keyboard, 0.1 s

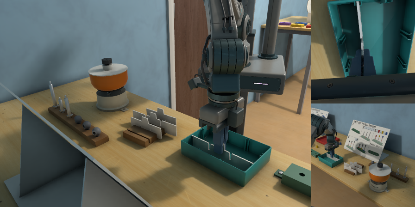R 136 368 513, 0 100 -1, 73 1 69, 2. Camera 410, -2 43 90, 100 5 0

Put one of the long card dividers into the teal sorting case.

> z19
